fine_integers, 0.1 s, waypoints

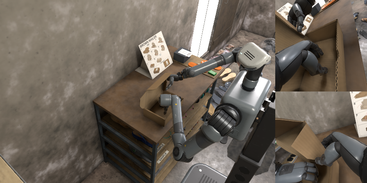R 574 -111 122, 0 91 -42, 100 0 0, 29, tips 16 18 124, 25 63 125, 6 64 125, -14 64 121. L 492 -21 18, 0 0 -100, -55 84 0, 47, tips 16 -13 123, 26 -76 124, 6 -76 124, -15 -78 121. Base. Camera -35 1011 1249, 44 -59 -68, -80 -59 0
57393,-11060,12234,-15259,-15199,-9745,2908,1587,1815,12351,2495,6313,12517,560,6433,12472,-1408,6379,12111,49234,-2066,1831,8963,-30083,-45,4700,1592,-1276,12322,2625,-7640,12387,560,-7611,12377,-1534,-7775,12108,0,0,0

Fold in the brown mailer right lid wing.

58153,-10312,12035,-15279,-15167,-9708,1760,1778,2789,12162,2498,6029,12377,560,6395,12347,-1408,6286,12109,49162,-1770,162,8897,-30131,-61,3153,1718,-1903,12319,2631,-7577,12451,560,-7684,12405,-1529,-7793,12110,-2,-1,-2
